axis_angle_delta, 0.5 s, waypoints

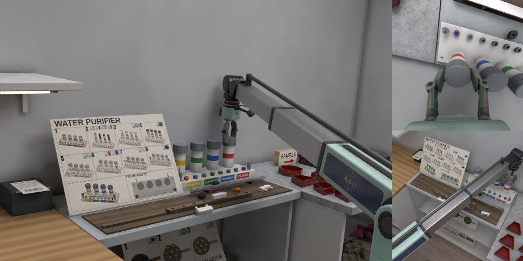R 992 -350 147, 0 0 -100, -28 96 0, 55. Base. Camera -327 943 495, 75 -64 -17, -64 -77 6

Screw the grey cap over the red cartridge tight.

position: 0.0 0.0 0.0; rotation: 0.00 0.00 1.00 66.4; gripper: 4.5
base: -0.1 0.0 0.0
